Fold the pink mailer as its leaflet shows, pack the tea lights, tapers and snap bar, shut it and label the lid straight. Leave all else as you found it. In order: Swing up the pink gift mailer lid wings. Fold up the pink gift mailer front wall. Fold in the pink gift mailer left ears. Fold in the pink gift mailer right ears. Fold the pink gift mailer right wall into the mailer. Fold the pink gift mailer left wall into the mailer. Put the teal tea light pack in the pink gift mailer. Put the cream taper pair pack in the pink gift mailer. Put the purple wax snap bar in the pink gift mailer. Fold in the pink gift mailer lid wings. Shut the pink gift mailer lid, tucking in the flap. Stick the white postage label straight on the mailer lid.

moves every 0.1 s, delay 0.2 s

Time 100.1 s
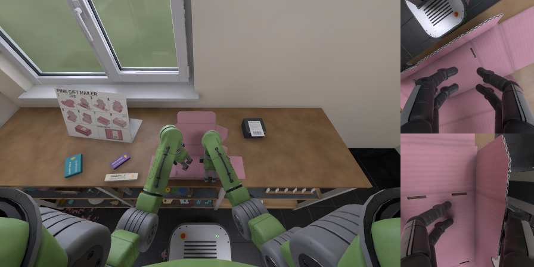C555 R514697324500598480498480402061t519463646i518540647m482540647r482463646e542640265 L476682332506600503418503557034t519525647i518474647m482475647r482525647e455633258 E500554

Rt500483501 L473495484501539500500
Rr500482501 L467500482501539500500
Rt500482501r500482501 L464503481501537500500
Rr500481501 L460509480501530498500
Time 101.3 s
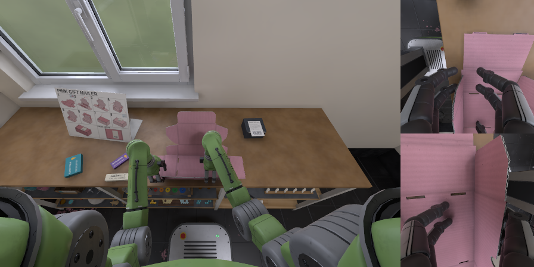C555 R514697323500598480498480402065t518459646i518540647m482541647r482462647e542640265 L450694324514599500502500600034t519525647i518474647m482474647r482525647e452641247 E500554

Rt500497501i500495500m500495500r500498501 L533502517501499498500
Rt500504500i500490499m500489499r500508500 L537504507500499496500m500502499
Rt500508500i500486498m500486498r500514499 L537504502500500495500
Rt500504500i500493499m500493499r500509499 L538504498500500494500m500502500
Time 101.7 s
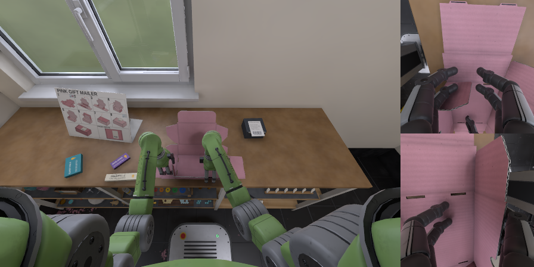C555 R514697324500598480498480402062t518460646i518538647m482538647r482462646e542640265 L462694332516599501501499600034t519525647i518474647m482474647r482525647e452640256 E500554

Rt500500501i500496499m500497500r500503500 L536503495500500494500
Rt500498502i500498500m500499500r500496501 L523502495500500496500m500499500
Rt500497502i500499500m500499500r500494501
R501511495t500497502i500499500m500500499r500495501 Lm500497500
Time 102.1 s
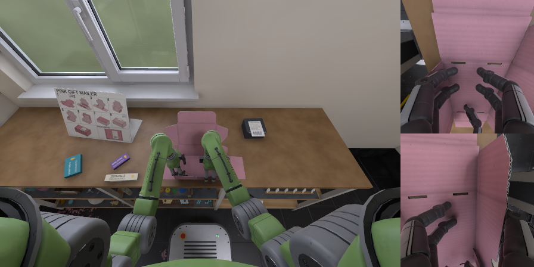C555 R514698323501598480499480402057t518463645i518537646m482536646r482471645e542640265 L477695331523597500501500600034t519525647i518474647m482478646r482525647e453640255 E500554

Rt500496502i500501500m500501500r500495501 Lm500496501
Rt500496501r500494501 L497500501m500495501
Re500499503 L484497511500500502500e499502509
Rm500501500 L469494521501500503500m500495500
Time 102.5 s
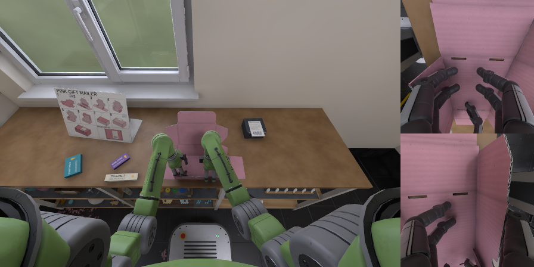C555 R514698323501598480499480402058t518463645i518538647m482538646r482469646e542640265 L478695331524597500501500600034t519525647i518474647m482478646r482525647e454640255 E500554

R501511495495500501500r500494501 L459494523501500503500
Rt500496502i500501500 L454498517m500499500
Rt500495502 L452501512m500502500
Rr500493501 L452502512
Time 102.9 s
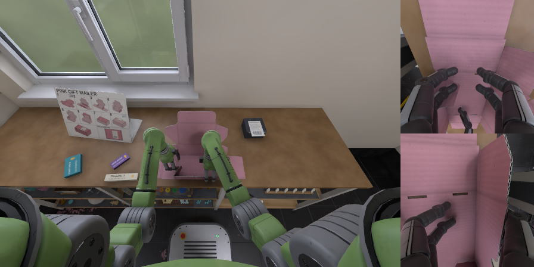C555 R514698323500598480499480402059t519463645i518538647m482539646r482469646e542639265 L465693338521598500501500600034t519525647i518474647m482473647r482525647e452640260 E500554

L458504517
L466504526
L481504537
L495503543
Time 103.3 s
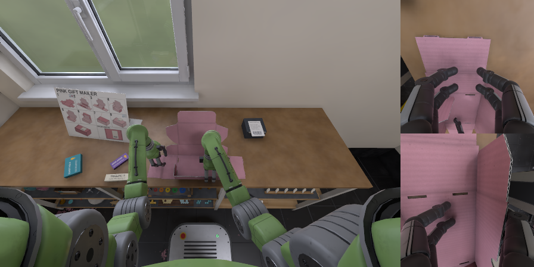C555 R514697324501598480499480402060t519463645i518539647m482539646r482468646e542639265 L446694344522598500501500600034t519525647i518474647m482475647r482525647e448639268 E500554

L508502530500500499500
L516501511501500498500
L519500500501500497500
L518500496501498497500
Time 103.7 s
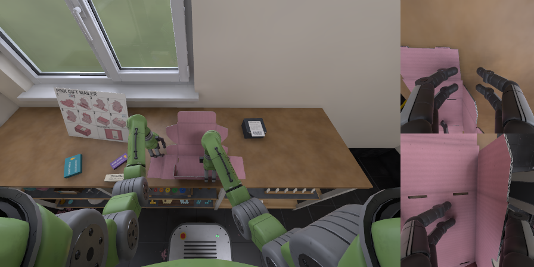C555 R514698323501598480499480402059t519464645i518539647m482539646r482468646e542639264 L445696357523597499502501600034t519525647i518474647m482475647r482525647e445634282 E500554

L515499488499492499500
L512499478497484501500
L511498477496476503500
L511497481495471504500
